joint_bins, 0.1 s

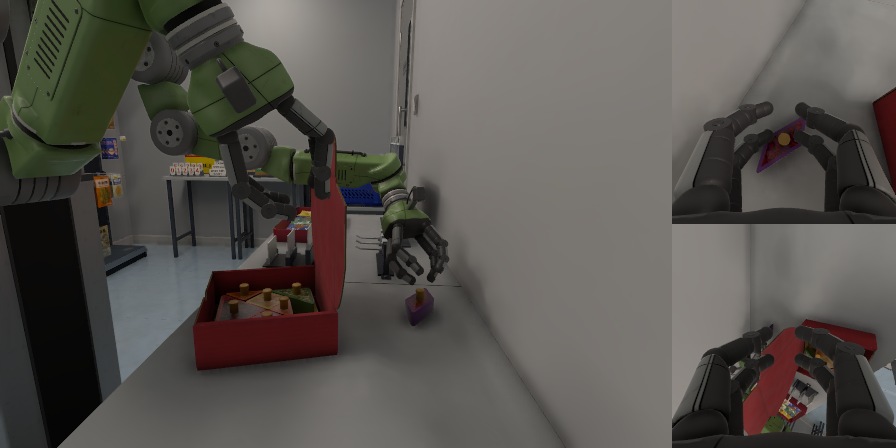R joints 16 -12 78 68 93 -151 -142, 540 -210 1029, 37 38 -85, -80 -33 -50, 24, tips 18 -20 146, 18 20 147, -18 20 147, -18 -20 146. L joints 5 17 50 20 72 -84 38, 690 74 848, 35 -67 -66, -88 -47 0, 24, tips 18 20 147, 18 -20 147, -18 -20 146, -18 20 146. Torso joints 672. Base. Camera 654 -579 1083, -19 96 -23, 98 20 1

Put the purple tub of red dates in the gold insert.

128 128 128 128 128 128 128 48 128 128 128 128 128 128 128 128 128 128 128 128 128 129 124 128 128 131 124 48 128 128 128 128 128 128 128 128 128 128 128 128 128 128 128 128
